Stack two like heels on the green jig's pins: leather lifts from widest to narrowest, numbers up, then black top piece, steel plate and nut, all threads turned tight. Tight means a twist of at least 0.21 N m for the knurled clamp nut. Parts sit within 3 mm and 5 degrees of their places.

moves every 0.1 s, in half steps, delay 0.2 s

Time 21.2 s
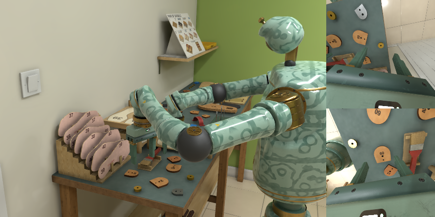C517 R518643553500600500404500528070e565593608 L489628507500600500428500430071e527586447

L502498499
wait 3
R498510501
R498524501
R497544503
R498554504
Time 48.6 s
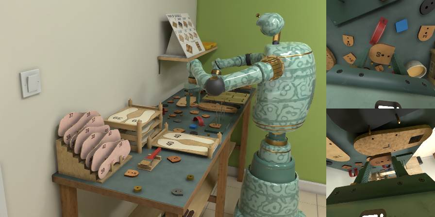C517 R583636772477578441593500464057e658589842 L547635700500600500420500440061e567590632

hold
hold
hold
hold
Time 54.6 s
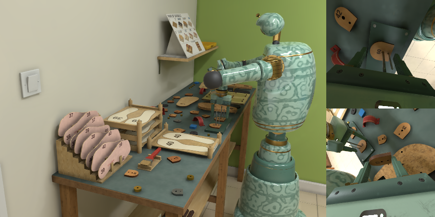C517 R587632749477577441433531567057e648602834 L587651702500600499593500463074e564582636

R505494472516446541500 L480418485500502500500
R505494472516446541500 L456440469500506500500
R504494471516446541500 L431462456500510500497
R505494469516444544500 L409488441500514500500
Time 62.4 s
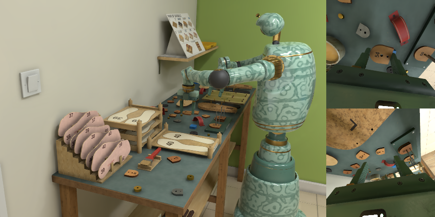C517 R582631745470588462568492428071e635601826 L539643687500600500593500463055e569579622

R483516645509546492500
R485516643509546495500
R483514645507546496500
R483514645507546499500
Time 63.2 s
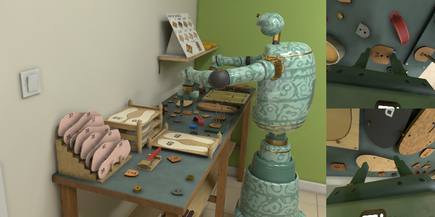C517 R575638805464593493510496401071e659593842 L539644687500600500593500464055e569579622

R486512632506542508500
R489510611504536507500
R490506584504526507500
R493502545504514505500
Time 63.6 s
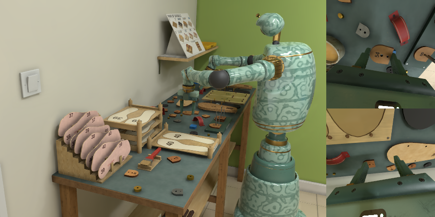C517 R571641834460591509478500402071e664593844 L539644687500600500593500464055e569579622

hold
R499500498
hold
hold
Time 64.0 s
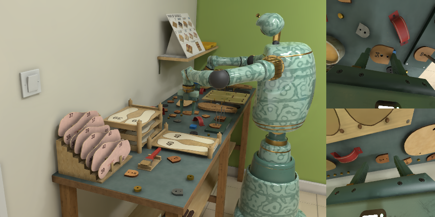C517 R570641845459590515466500406071e665593844 L539644687500600500593500464055e569579622

R494504502
R484512506
R468522511
R456532516
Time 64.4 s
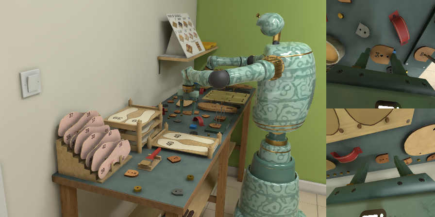C517 R569642845459590515466501406071e664593843 L539644687500600500593500464055e569579622

R447538521
R446540522
R451538520500500503500
R462534517
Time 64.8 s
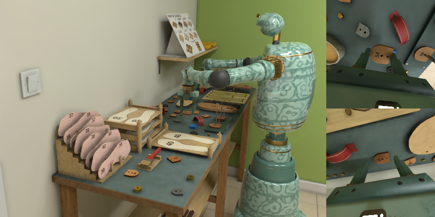C517 R561648849459590515466500406071e656597840 L539644687500600500593500464055e569579622

R475530511
R484524506
R491518505
R493512504500500500460
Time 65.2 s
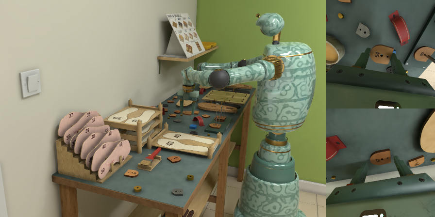C517 R553655852459590514466500406071e647600834 L539644687500600500593500464055e569579622

R496506501500500500460
R499502498500500500460
hold
hold
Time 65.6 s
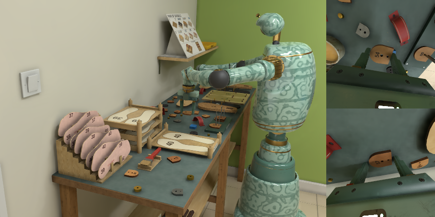C517 R551659853459590515466500406071e645601833 L539644687500600500593500464055e569579622

hold
R499502498500500500490
R499502498500500500490
R502500499498500501490
R503496497
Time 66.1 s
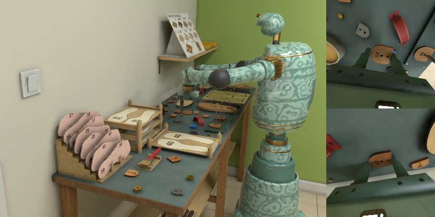C517 R551659853459590515466500406058e645601833 L539644687500600500593500464055e569579622

R507488496
R518474493
R531458490
R547448481
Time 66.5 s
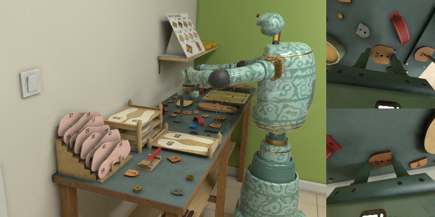C517 R552657852458590515466500406058e646601833 L539644687500600500593500464055e569579622

R559442474
R569442458
R572448437
R569458411
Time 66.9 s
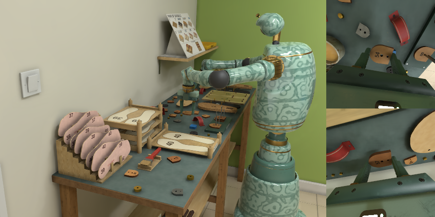C517 R562647848458589515466500406058e656597839 L539644687500600500593500464055e569579622

R562468390
R556474380
R551478381
R543482396
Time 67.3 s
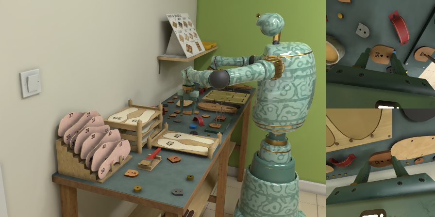C517 R575639829458589515466500406058e667593844 L539644687500600500593500464055e569579622

R532488420
R518492456
hold
hold
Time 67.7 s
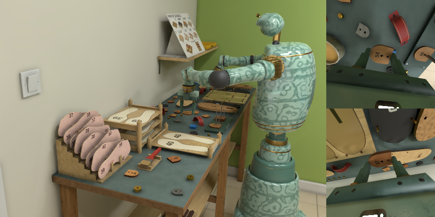C517 R583635810458589515466500406058e665593844 L539644687500600500593500464055e569579622

hold
B499502500
B498510500
B496521500
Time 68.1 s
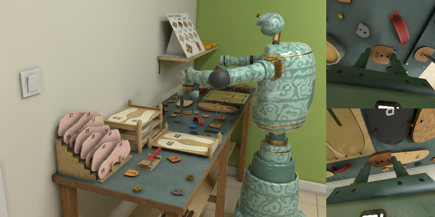C517 R583635809458590515466499406058e665593844 L539644687500600500593500464055e569579622

R500498494502500499500 B493531499
B491539499
B490545499
R502498499 B489548499
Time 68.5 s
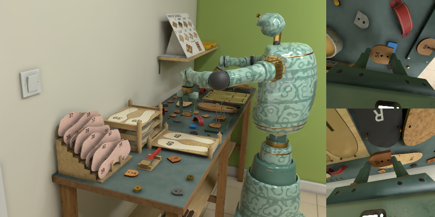C517 R582635802458590514466499406058e664593836 L538644680500600500593500464055e568579614

B489547498
B490544498
B491539499
B492532500
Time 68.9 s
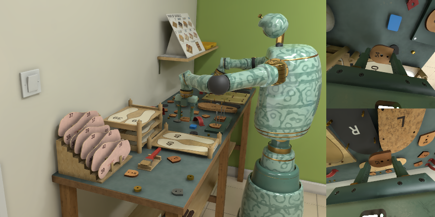C517 R580635780459590515466500406058e661593817 L535644658500600500593500463055e565579595

B495522500
B498510500
hold
hold
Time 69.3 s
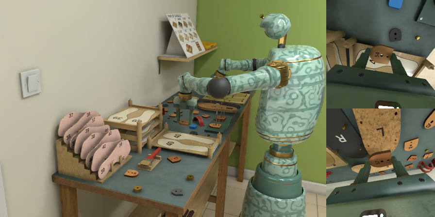C517 R578635768459590515465500406058e659593803 L533644646500600500593500463055e563579581

hold
hold
hold
hold
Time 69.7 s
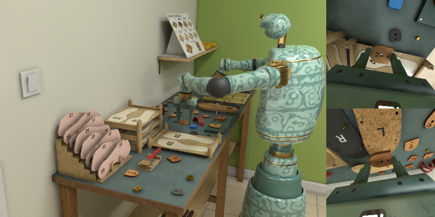C517 R578635769459590515466500406058e659593803 L533644646500600500593500463055e563579581

hold
hold
hold
R501496483500492497500
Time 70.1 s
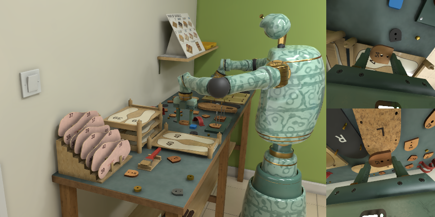C517 R578635769459590515466500406058e659593803 L533644646500600500593500463055e563579581

R501494460500480494500
R502490425501462489500
R502486394501448486500
R501482371498434486500
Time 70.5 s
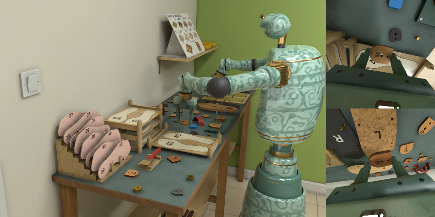C517 R578635763460591512475501403058e657593802 L533644646500600500593500463055e563579581

R501480358497426487500
R503478351495422491500
R503478351496422495500
R503480351493420501500
